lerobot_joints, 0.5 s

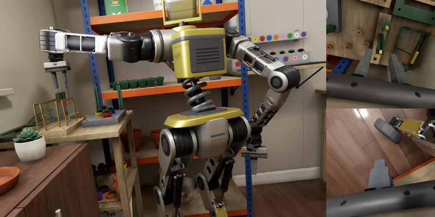R joints -58 10 4 99 -158 48 -150, -24 -271 528, -9 11 -99, 64 77 3, 0. L joints 120 69 -115 71 -81 97 -20, 446 512 1016, 0 0 -100, 34 94 0, 35. Torso joints 380. Base. Camera -790 424 1033, 93 -34 -17, -36 -93 -10
{"right_j1.pos": -57.5, "right_j2.pos": 10.3, "right_j3.pos": 4.5, "right_j4.pos": 99.4, "right_j5.pos": -157.9, "right_j6.pos": 48.2, "right_j7.pos": -150.3, "right_grip.pos": 0, "left_j1.pos": 120.5, "left_j2.pos": 69.3, "left_j3.pos": -115.3, "left_j4.pos": 71.4, "left_j5.pos": -81.1, "left_j6.pos": 96.5, "left_j7.pos": -19.6, "left_grip.pos": 32, "t1.pos": 380.2, "forward.pos": 0.0, "left.pos": 0.0, "turn_left.pos": 0.0}

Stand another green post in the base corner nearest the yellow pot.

{"right_j1.pos": -57.6, "right_j2.pos": 10.3, "right_j3.pos": 4.5, "right_j4.pos": 99.4, "right_j5.pos": -157.9, "right_j6.pos": 48.2, "right_j7.pos": -150.3, "right_grip.pos": 0, "left_j1.pos": 115.5, "left_j2.pos": 71.1, "left_j3.pos": -116.0, "left_j4.pos": 74.2, "left_j5.pos": -81.7, "left_j6.pos": 90.5, "left_j7.pos": -18.7, "left_grip.pos": 32, "t1.pos": 380.2, "forward.pos": -0.1, "left.pos": 0.0, "turn_left.pos": 0.0}
